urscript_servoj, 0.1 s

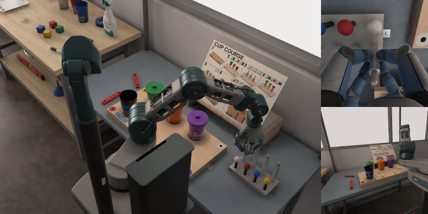R joints 69 60 39 83 0 58 -84, -172 -507 66, 0 0 -100, 70 -71 0, 15, tips 0 -17 158, 18 0 158, 0 17 158, -17 0 158. Torso joints 593. Base. Camera -644 438 1226, 55 -49 -68, -67 -74 0
servoj([1.2098, 1.0509, 0.6819, 1.4449, -0.0005, 1.0132, -1.4646])
rq_move(231)
set_thumb([0.000, -0.017, 0.158])
set_index([0.018, 0.000, 0.158])
set_middle([0.000, 0.017, 0.158])
set_ring([-0.017, 0.000, 0.158])
set_torso([0.593])
set_base([0.000, 0.000, 0.0000])

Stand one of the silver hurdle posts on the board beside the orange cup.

servoj([1.2091, 1.0528, 0.6812, 1.4468, -0.0005, 1.0112, -1.4654])
rq_move(255)
set_thumb([0.000, -0.009, 0.153])
set_index([0.007, 0.000, 0.152])
set_middle([0.000, 0.004, 0.151])
set_ring([-0.005, 0.000, 0.152])
set_base([0.000, 0.000, -0.0001])
